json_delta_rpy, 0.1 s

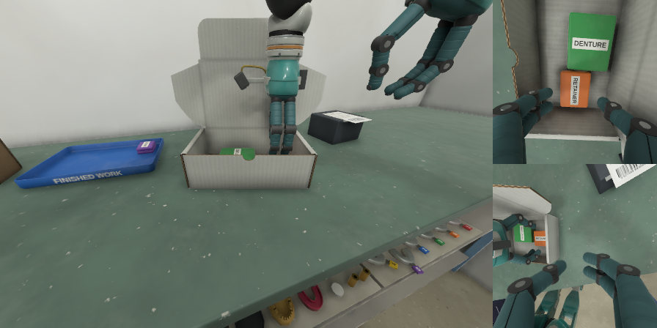R 497 -230 1042, 13 26 -96, 5 -97 -25, 24, tips 0 -21 146, 12 20 146, -12 20 147. L 525 -61 929, 1 0 -100, 100 0 1, 66, tips 0 42 145, 12 -41 146, -12 -41 146. Base. Head 0 30. Camera 198 0 1062, 87 0 -50, 0 -100 0

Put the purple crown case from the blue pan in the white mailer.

{"left": {"position": {"x": -0.8, "y": 1.9, "z": 13.7}, "thumb": {"thumb_x": 0.0, "thumb_y": -1.7, "thumb_z": 0.0}, "index": {"index_x": 0.0, "index_y": 2.0, "index_z": 0.0}, "middle": {"middle_x": 0.0, "middle_y": 2.0, "middle_z": 0.0}}}
